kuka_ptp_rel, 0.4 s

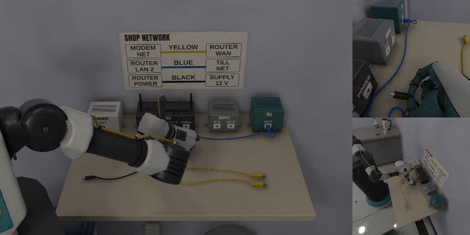R joints -22 54 84 6 -69 157, 283 -694 25, 48 -31 -82, -62 -78 -6, 0, tips 16 37 107, 21 53 109, 7 46 62, -10 43 55, -22 42 51. Torso joints 444. Base. Camera -742 -99 994, 71 -39 -59, -49 -87 -2

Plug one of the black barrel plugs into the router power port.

PTP_REL {A1 14.80, A2 -3.42, A3 -8.58, A4 5.48, A5 -11.08, A6 -17.91}
